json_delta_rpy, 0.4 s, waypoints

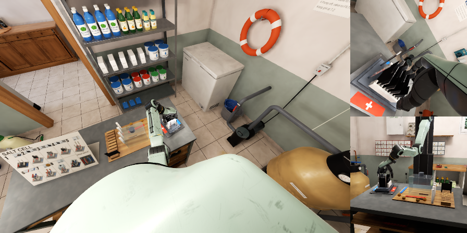R 511 -392 118, -27 3 -96, -11 -99 0, 64, tips 19 -1 149, 20 112 150, 8 53 89, -14 49 79. Base. Camera 84 -49 940, 43 -39 -82, -67 -74 0

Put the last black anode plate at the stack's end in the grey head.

{"arm": {"position": {"x": -0.1, "y": 1.1, "z": 30.9}, "rotation": {"roll": 0.1, "pitch": 0.1, "yaw": 0.2}, "grip": 0.56, "thumb": {"thumb_x": 0.1, "thumb_y": 0.1, "thumb_z": 0.0}, "index": {"index_x": 0.1, "index_y": -0.1, "index_z": 0.0}, "middle": {"middle_x": 0.0, "middle_y": 0.2, "middle_z": 0.2}, "ring": {"ring_x": 0.0, "ring_y": -0.1, "ring_z": -0.4}}, "base": {"forward": 0.0, "left": 0.0, "turn_left": -0.1}}
